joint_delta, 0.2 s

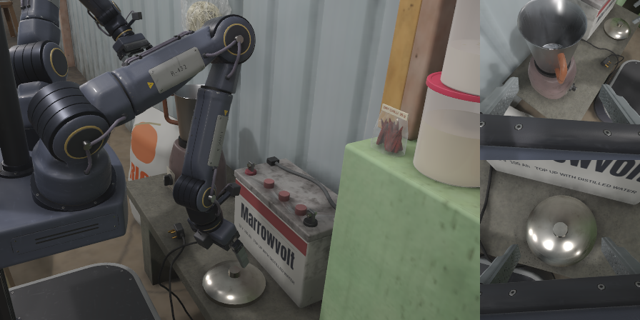R joints -11 74 -35 129 -28 -49 8, 366 -212 130, 40 14 -90, 33 -94 0, 110. L joints 52 22 3 94 31 67 -125, 410 421 407, 37 -60 -71, -85 -53 0, 110. Torso joints 356. Camera -42 -975 806, 45 77 -45, 87 -49 3

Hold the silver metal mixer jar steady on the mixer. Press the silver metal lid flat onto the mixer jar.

R508519503491506485491500 L500500500500500500501500
